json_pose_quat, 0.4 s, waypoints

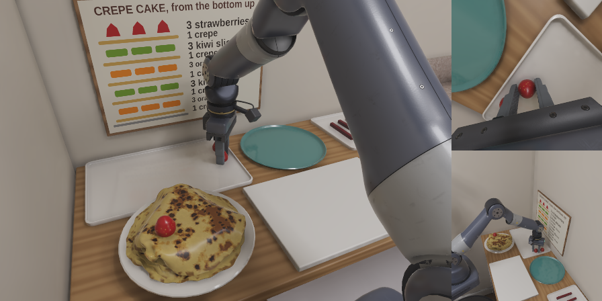R 597 -150 19, 0 0 -100, -57 82 0, 32. Base. Camera 107 256 437, 64 -55 -53, -65 -76 -1
{"arm": {"position": [0.597, -0.150, 0.019], "rotation": [0.001, 0.297, -0.955, -0.002], "gripper": 0.032}, "base": [0.000, 0.000, 0.000]}

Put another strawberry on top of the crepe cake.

{"arm": {"position": [0.596, -0.150, 0.027], "rotation": [0.002, 0.297, -0.955, -0.001], "gripper": 0.029}}
